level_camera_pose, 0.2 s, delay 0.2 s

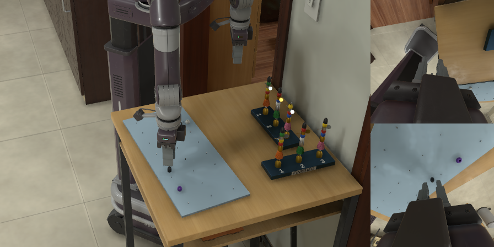R -39 1080 1267, 0 100 0, -15 0 -99, 22. L 187 1030 1750, -1 100 1, 2 1 -100, 26. Camera 1937, 0 60 80, 100 -1 0
R490770567500600500485500401022 L547757688499600501502501400026

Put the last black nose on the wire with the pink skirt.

R490771567500600500485500401022
